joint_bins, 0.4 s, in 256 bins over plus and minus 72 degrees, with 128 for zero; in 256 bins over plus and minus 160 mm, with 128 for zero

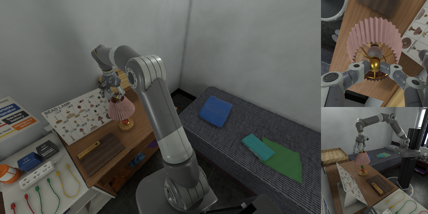R joints -3 37 14 70 -34 88 -53, 697 128 1105, 0 0 -100, 73 69 0, 15, tips 0 -20 176, 30 94 176, 0 19 177, -30 95 176. Torso joints 780. Base. Camera 12 123 1649, 62 -29 -73, -43 -90 0

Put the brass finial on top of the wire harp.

119 126 113 129 138 126 203 1 128 128 128 128 128 128 128 128 128 128 128 128 128 128 128 128
